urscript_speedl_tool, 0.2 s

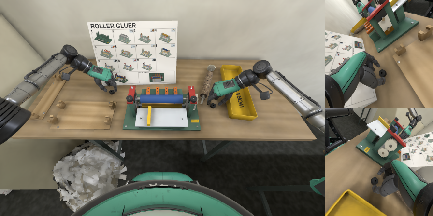R 256 490 351, -4 100 0, -100 -4 1, 23, tips 15 21 124, 15 74 125, 6 43 74, -10 40 66, -22 40 59. L -276 490 440, 3 100 -1, -100 3 1, 22, tips 15 -21 124, 15 -72 125, 7 -43 74, -10 -40 66, -21 -39 59. Base. Head 0 50. Camera 1299, 0 83 55, 100 0 0

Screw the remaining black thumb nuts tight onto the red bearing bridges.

speedl(in_tool([-0.001, -0.002, 0.043, 0.00, 0.00, 0.00]), a=5) # right
rq_move(211) # right
set_thumb([0.001, 0.005, -0.001]) # right
set_index([0.000, -0.006, 0.000]) # right
set_middle([0.000, 0.002, -0.005]) # right
set_ring([0.000, 0.000, 0.000]) # right
set_little([0.000, 0.000, 0.000]) # right
speedl(in_tool([-0.005, 0.007, 0.042, 0.00, 0.00, 0.00]), a=5) # left
rq_move(212) # left
set_thumb([0.000, 0.000, 0.000]) # left
set_index([0.001, 0.005, -0.001]) # left
set_middle([0.000, 0.000, 0.000]) # left
set_ring([0.000, 0.000, 0.000]) # left
set_little([0.000, 0.000, 0.000]) # left
set_base([0.000, 0.000, 0.00])
set_head([0.00, 0.00])
